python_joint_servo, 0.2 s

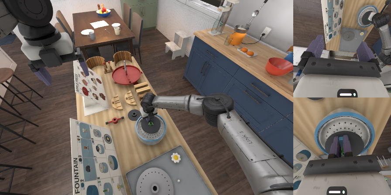R joints 73 27 -103 68 -97 66 -136, 605 -198 994, 0 0 -100, 0 -100 0, 11. L joints 118 17 -101 70 116 -97 52, 588 78 1459, 0 0 -100, 0 -100 0, 94. Torso joints 634. Base. Camera 231 -29 1698, 59 -24 -77, -38 -92 0
right.servo_j([1.277, 0.477, -1.791, 1.184, -1.692, 1.149, -2.379])
right.gripper.move(0.011)
left.servo_j([2.055, 0.294, -1.756, 1.216, 2.017, -1.697, 0.909])
left.gripper.move(0.094)
torso.move(0.634)
base.move(0.000, 0.000, 0.000)

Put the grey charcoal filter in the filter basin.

right.servo_j([1.243, 0.454, -1.793, 1.133, -1.699, 1.119, -2.400])
right.gripper.move(0.000)
